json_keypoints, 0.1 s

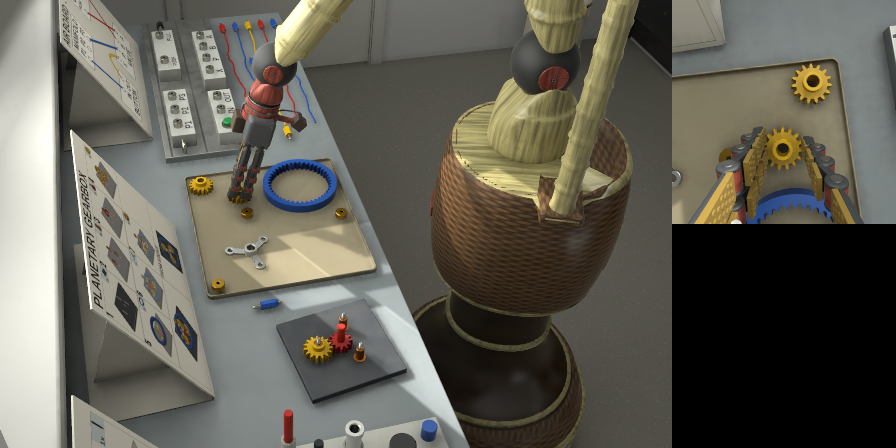R 599 133 44, 26 9 -96, 33 -95 0, 38. Base. Camera 265 1357 1085, 8 -73 -67, -99 -14 4
{"arm": {"points": [567.7, 121.4, 159.1, 589.4, 160.3, 44.0, 608.4, 105.3, 43.7]}, "base": [0.0, 0.0, 0.000]}

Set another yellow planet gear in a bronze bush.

{"arm": {"points": [567.6, 121.8, 158.6, 595.5, 142.4, 43.3, 602.0, 123.2, 43.2]}, "base": [-0.1, -0.1, 0.000]}
